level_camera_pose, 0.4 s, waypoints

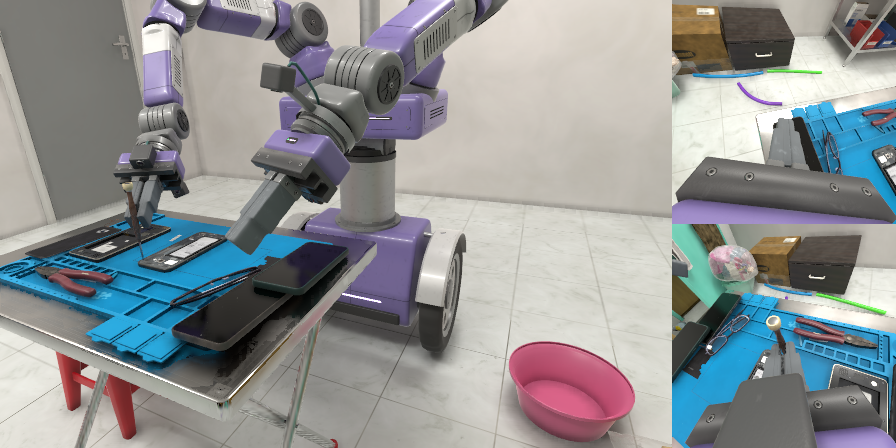R -313 194 581, 6 53 -85, -100 0 -6, 8. L -98 151 373, -58 64 -50, -65 0 76, 0. Camera 272, -1 35 94, 100 4 0
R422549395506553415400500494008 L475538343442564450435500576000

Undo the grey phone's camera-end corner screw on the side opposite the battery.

R421550395518554418402500478000
